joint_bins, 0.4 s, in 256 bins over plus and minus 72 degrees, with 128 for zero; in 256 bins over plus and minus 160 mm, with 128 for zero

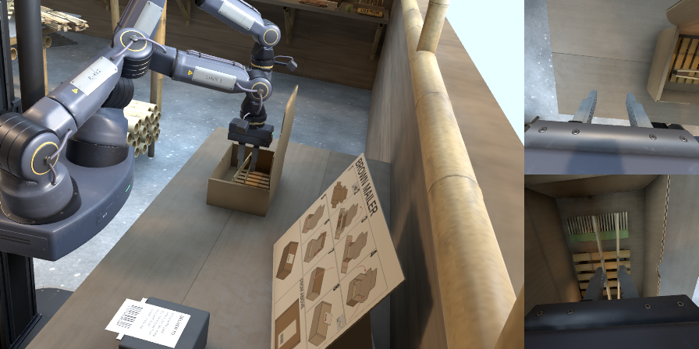R joints -72 85 -69 61 55 80 112, 461 186 70, 0 0 -100, -100 6 0, 23. L joints -16 24 -49 90 0 64 -32, 441 412 154, 1 0 -100, -6 -100 0, 45. Torso joints 440. Base. Camera 605 -1067 691, -7 89 -45, 98 15 13

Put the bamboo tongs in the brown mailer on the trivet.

129 132 131 130 130 122 127 30 128 128 128 128 128 128 128 105 128 128 128 128
